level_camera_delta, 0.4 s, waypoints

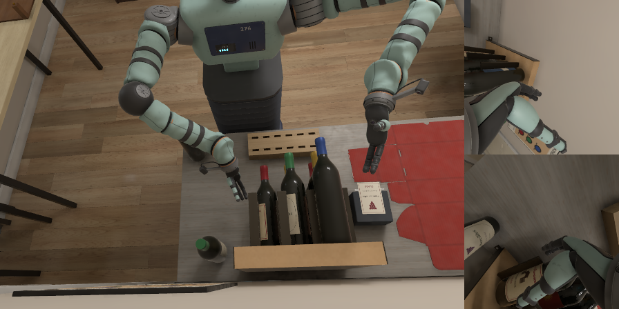R -90 973 251, 31 26 -91, 10 95 30, 81, tips 12 -11 103, 18 89 104, 3 89 105. L 222 580 244, -45 -53 -72, -1 -80 60, 81, tips 12 11 103, 18 -89 104, 3 -89 106. Base. Camera 1140, -11 91 39, 99 12 0

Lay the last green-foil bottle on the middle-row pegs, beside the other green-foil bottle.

R478472475530532478500t500500500i500500500m500500500 L501500500t500500500i499501500m500500500 B500500500
